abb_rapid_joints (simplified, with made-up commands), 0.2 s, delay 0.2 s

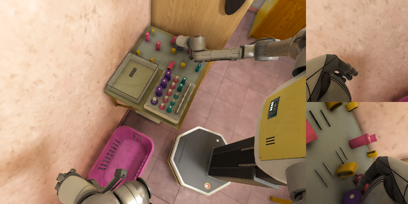R joints -5 39 -18 90 -10 -52 32, 494 -561 36, -5 -50 -87, 99 -11 0, 19, tips 14 25 134, 16 72 135, 7 47 77, -11 44 68. L joints 24 50 -11 129 41 -98 41, 580 344 380, 0 0 -100, -100 0 0, 104, tips 9 10 133, 25 -112 135, 6 -113 135, -11 -113 131. Torso joints 909. Base. Camera 426 245 950, 10 -36 -93, -93 -35 3
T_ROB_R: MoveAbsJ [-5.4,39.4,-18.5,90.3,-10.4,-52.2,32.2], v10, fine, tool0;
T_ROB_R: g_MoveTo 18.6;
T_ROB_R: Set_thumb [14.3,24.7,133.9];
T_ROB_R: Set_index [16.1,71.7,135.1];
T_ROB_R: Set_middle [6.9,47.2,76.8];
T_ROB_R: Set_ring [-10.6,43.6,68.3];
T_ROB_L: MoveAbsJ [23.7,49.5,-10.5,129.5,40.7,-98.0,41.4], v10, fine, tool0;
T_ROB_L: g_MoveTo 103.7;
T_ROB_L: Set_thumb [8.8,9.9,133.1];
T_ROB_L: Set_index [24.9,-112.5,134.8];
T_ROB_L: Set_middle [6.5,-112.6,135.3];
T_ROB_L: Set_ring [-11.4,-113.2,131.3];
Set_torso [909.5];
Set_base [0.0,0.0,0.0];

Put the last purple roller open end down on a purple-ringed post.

T_ROB_R: MoveAbsJ [-7.1,44.8,-15.2,102.3,4.2,-57.4,29.5], v300, fine, tool0;
T_ROB_R: g_MoveTo 3.6;
T_ROB_R: Set_thumb [15.3,41.6,130.0];
T_ROB_R: Set_index [18.1,56.0,131.2];
T_ROB_R: Set_middle [6.9,47.3,72.6];
T_ROB_R: Set_ring [-10.6,44.6,63.4];
Set_base [0.1,0.1,0.0];
